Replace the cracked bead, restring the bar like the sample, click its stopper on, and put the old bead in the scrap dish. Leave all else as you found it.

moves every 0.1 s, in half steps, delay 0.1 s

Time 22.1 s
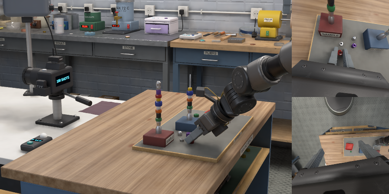C514 R617533658500600500475500403110e684449683 L533621594441571539555500584027e599539519

hold
hold
L501474502
L503448507500500500496
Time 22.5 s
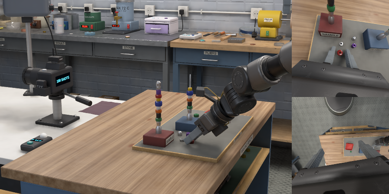C514 R617533658500600500475500403110e684449683 L533620594441571539555500584031e599538518

L512426530e496448512
L519418555
L524416572
L526424578
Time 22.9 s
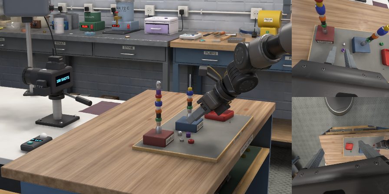C514 R617533658500600500475500403110e683449683 L537603603441571539555500584027e598527523

L527426582
L524428579
L513444572e495458566
L497464563e497470563
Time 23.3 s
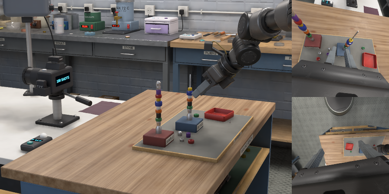C514 R617533658500600500475500403110e684449683 L541589620441571539555500584027e596517536

L478488549
L464506535
L469514520
L483510511
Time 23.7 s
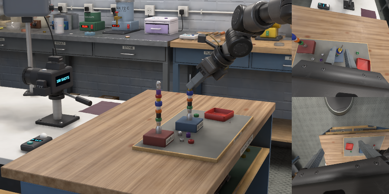C514 R617533658500600500475500403110e684449683 L536589628441571539555500584027e595518545

hold
L500498500
L502498499500500500480
hold
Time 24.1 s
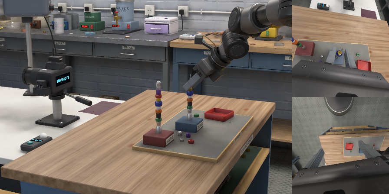C514 R617533658500600500475500403110e684449683 L535589628441571539555500584027e595518546

hold
hold
L500500500
hold
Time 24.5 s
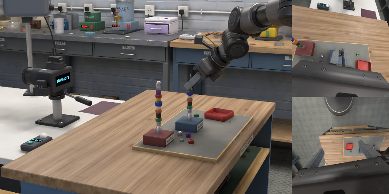C514 R617533658500600500475500403110e684449683 L535589628441571539555500584012e595518546

hold
hold
L500480500
L500456500
L500430500
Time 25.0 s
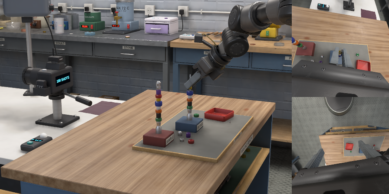C514 R617533658500600500475500403110e684449683 L535585628441571539555500584012e596516546

L503422497
L505434479
L506462455
L508510437
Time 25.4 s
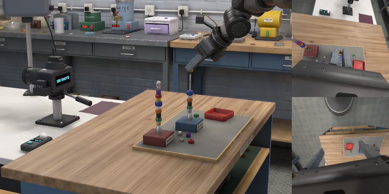C514 R617533658500600500475500403110e684449683 L536572624441571539555500584011e598508541

L511554434
L510588443e497546448
L507602452e496552461
L506606459
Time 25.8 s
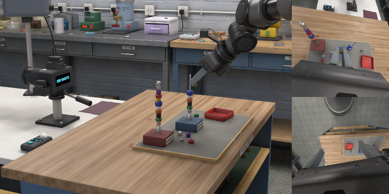C514 R617533657500600500475500403110e684449683 L537587612441571539555500584011e598517530

L508608460
L507606463
L506606466
L504590477
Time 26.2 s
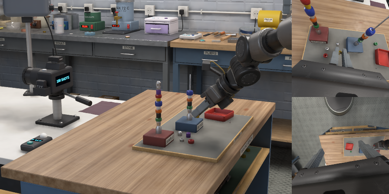C514 R617533658500600500475500403110e684449683 L539610604441571539555500584011e597532524

L503570490
L502542499
L501522502500500500514e497512503
Le498498505
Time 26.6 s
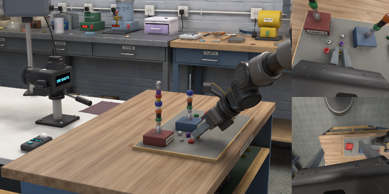C514 R617533658500600500475500403110e684449683 L539621603441571539555500584011e597539524

hold
L500498500
hold
hold
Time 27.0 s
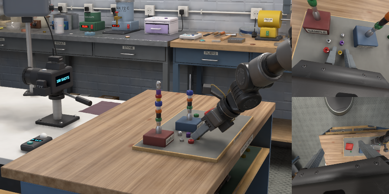C514 R617533658500600500475500403110e684449683 L539621603441571539555500584025e597538524

hold
L501472502
L503442507501500502511
L507420529
L511410551
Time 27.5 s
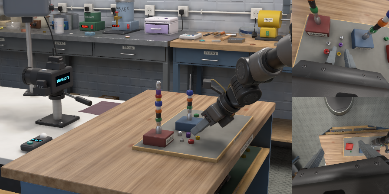C514 R617533658500600500475500403110e684449683 L539614604441570539555500584025e597533524

L514408570e491434555
L514416574
L504430571
L492450563
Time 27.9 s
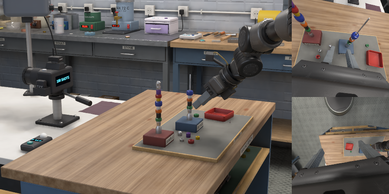C514 R617533658500600500475500403110e684449683 L542595618441570539555500583036e596521535

L475480551
L462504536
L467514521
L481508512
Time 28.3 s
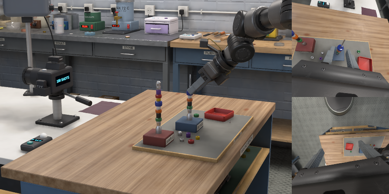C514 R617533658500600500475500403110e684449683 L536592627441571539555500584036e595521545

L493502505
hold
hold
L500500500500500500474
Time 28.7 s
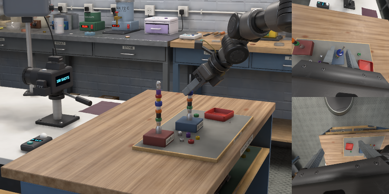C514 R617533658500600500475500403110e684449683 L535593628441570539555500584036e594522546

hold
hold
hold
hold
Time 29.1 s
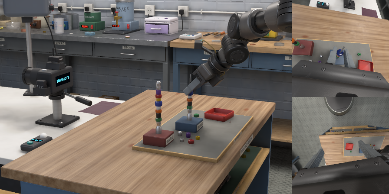C514 R617533658500600500475500403110e684449683 L535593628441570539555500584021e594522546

hold
hold
hold
L500486500
L500470500
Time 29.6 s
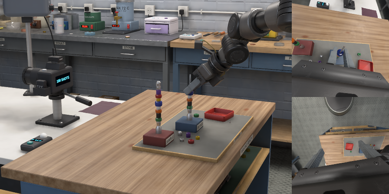C514 R617533658500600500475500403110e684449683 L535593628441571539555500584020e595521546

L502448499
L502432499
L500426500
L501432497e513452499
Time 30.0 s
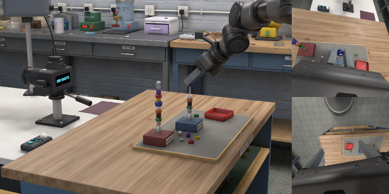C514 R617533658500600500475500403110e684449683 L535581628441570539555500583020e596514545

L512444480
L522466464
L528508451
L528552451
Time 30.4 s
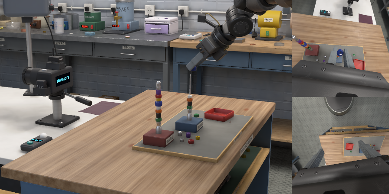C514 R617533658500600500475500403110e684449683 L538572624441570539555500584020e598508538

L521588460
L515604473
L513612478
L513610478e492568484
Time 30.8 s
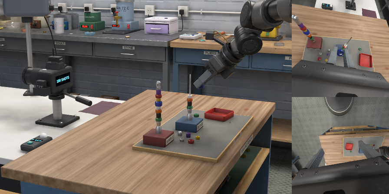C514 R617533658500600500475500403110e684449683 L542590616441571539555500584020e597521531

L514610480e494564490
L512608482
L508588488500500500500
L504568494
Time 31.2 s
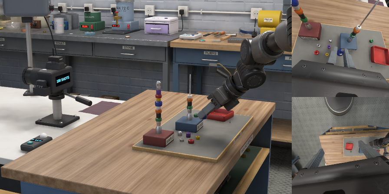C514 R617533658500600500475500403110e684449683 L545613612441571539555500584020e596534529

L502540499
L502522499500500500514
L500506500
hold
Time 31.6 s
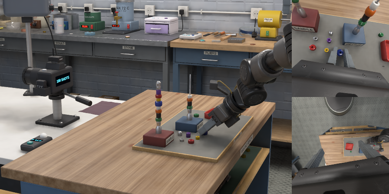C514 R617533658500600500475500403110e684449683 L545621611441571539555500584023e596539530

hold
L500500500
hold
hold
L500478500
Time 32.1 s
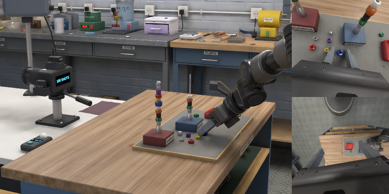C514 R617533658500600500475500403110e684449683 L545621611441571539555500584034e596539530

L500452504500500500493
L498424518
L497412531e500436522
L495408543
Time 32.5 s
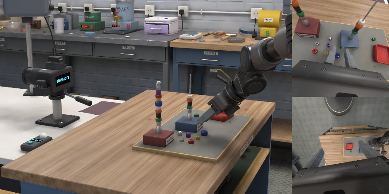C514 R617533657500600500475500403110e684449683 L544607614441571539555500584027e596530531

L491414549
L480436548
L470464544
L464494535
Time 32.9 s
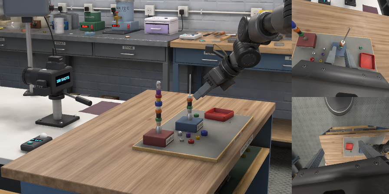C514 R617533658500600500475500403110e684449683 L541594624441571539555500584027e595521540

L465508526
L476512516
L487506509
hold
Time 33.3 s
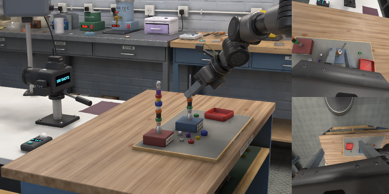C514 R617533658500600500475500403110e684449683 L535595628441571539555500584027e594524546

L498500501
L500500500500500500480
hold
hold
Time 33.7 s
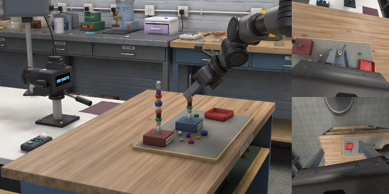C514 R617533658500600500475500403110e684449683 L535595628441571539555500584012e594524546

hold
hold
hold
L500484500
L500464500
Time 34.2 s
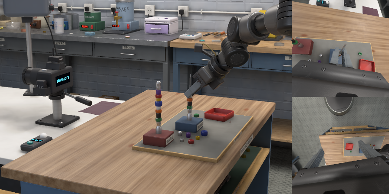C514 R617533658500600500475500403110e684449683 L535595628441571539555500584012e594523546

L500440500
L500424500
L500420500e512446498
L504428499e513448499
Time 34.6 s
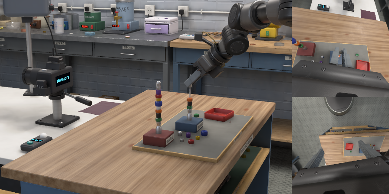C514 R617533658500600500475500403110e684449683 L535582628441571539555500584012e596514545

L520442490
L540464480
L546508474
L546552474
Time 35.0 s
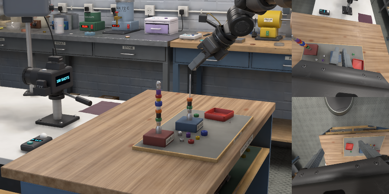C514 R617533658500600500475500403110e684449683 L540572626441571539555500584011e598508540

L535588480500500500500
L525604488
L518610491e488564492
L518612491e490568495
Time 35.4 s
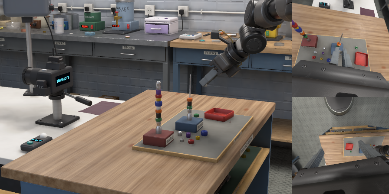C514 R617533658500600500475500403110e684449683 L547590622441571539555500584011e596520537

L518610491e492570497
L516608492
L510588494
L506568498
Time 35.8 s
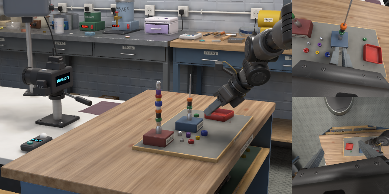C514 R617533658500600500475500403110e684449683 L550613620441571538555500584011e594535537

L502540499
L503522501500500500514
L500506500
L500502500
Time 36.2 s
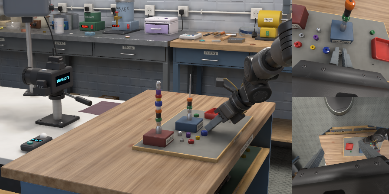C514 R617533658500600500475500403110e684449683 L551621620441571539555500584015e594539537

hold
hold
hold
L500480500
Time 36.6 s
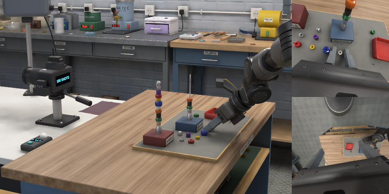C514 R617533658500600500475500403110e684449683 L550621620441571539555500584025e594539537

L498456501500500500508
L491430505
L482414509e501442504
L470410512e504434509
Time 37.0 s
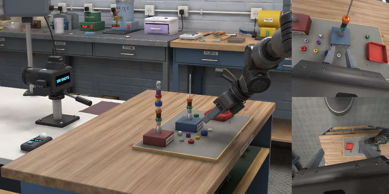C514 R617533658500600500475500403110e684449683 L549608621441571539555500584033e594531537

L465418514
L459446522
L454476526
L458500525
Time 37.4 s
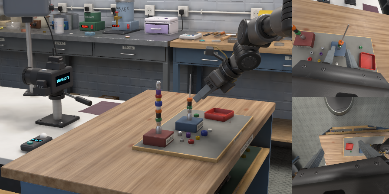C514 R617533658500600500475500403110e684449683 L540596625441571539555500584033e595524541

L466508522
L480508514
L488504509
hold
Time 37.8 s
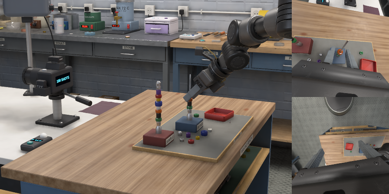C514 R617533658500600500475500403110e684449683 L535598628441571539555500584033e594526546

hold
hold
L500500500500500500475
hold
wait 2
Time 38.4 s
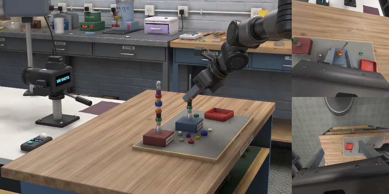C514 R617533658500600500475500403110e684449683 L535598628441571539555500584025e594526546

hold
hold
hold
hold
L500480500
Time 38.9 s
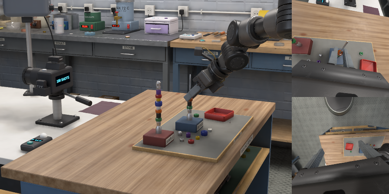C514 R617533658500600500475500403110e684449683 L535598628441571539555500584017e594526546

L500458500
L500432500
L500416500
L502412499500500500500e512442498
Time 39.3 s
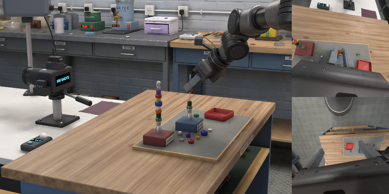C514 R617533658500600500475500403110e684449683 L535585628441571539555500584017e595518545

L504418500e514444497
L523438500
L545462500
L556508500
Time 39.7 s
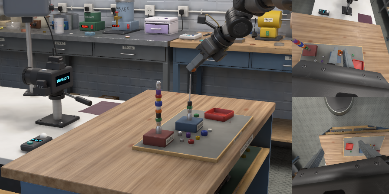C514 R617533658500600500475500403110e684449683 L540572628441571539555500584017e598509544

L556552502
L548588503
L535604502
L530610501e487562505
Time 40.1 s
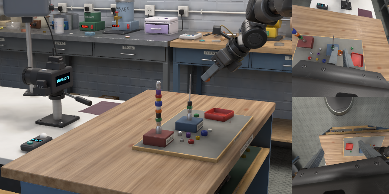C514 R617533658500600500475500403110e684449683 L549587629441571539555500584017e596517543

L532612500e488566509
L530610501e490574508
L526606501e492576507
L515588501e494562507
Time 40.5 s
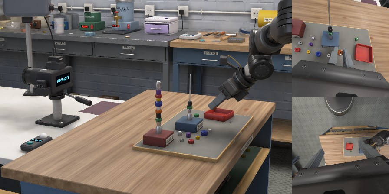C514 R617533658500600500475500403110e684449683 L555611629441571539555500584017e593532545

L506568500e498546505
L502542499
L502522499500500500514
L502506499
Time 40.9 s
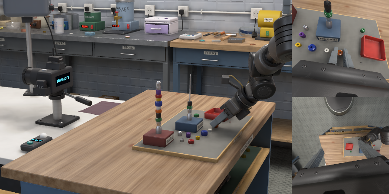C514 R617533658500600500475500403110e684449683 L556621629441571539555500584017e593539546

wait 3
L500500500
hold
hold
L500480500
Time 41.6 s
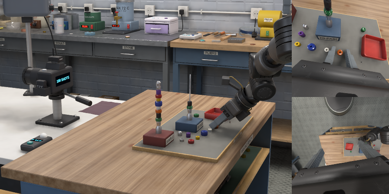C514 R617533658500600500475500403110e684449683 L556621629441571539555500584031e593539546

L496458500500502500497
L480434493
L464424484500500500500
L450422476
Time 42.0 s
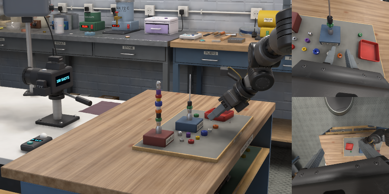C514 R617533658500600500475500403110e684449683 L552609627441571539555500583028e594531543

L444434477
L439458491
L441484508e498494518
L454502520e496504529
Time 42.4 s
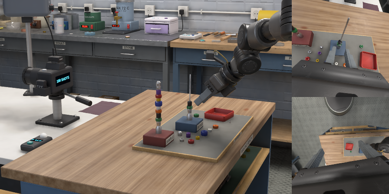C514 R617533657500600500475500403110e684449683 L540600625441571539555500583028e594526542

L465508520e496506529
L480510514
L488504507
hold
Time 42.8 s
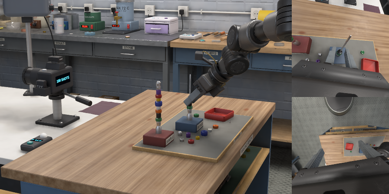C514 R617533658500600500475500403110e684449683 L535601628441571539555500583028e594527546

hold
L501500502500500500479
hold
hold
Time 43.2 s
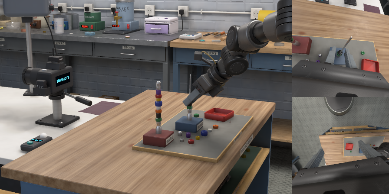C514 R617533658500600500475500403110e684449683 L535601628441571539555500583021e594527546

hold
hold
hold
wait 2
L500476500
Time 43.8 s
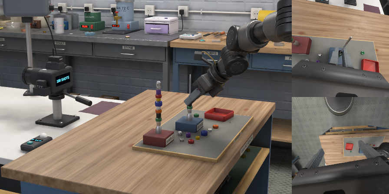C514 R617533658500600500475500403110e684449683 L535601628441571539555500583013e594527546

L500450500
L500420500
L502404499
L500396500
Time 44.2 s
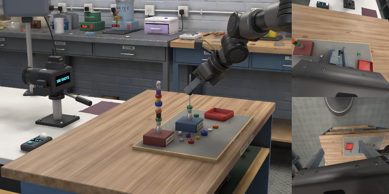C514 R617533658500600500475500403110e684449683 L535586628441571539555500583013e595518545

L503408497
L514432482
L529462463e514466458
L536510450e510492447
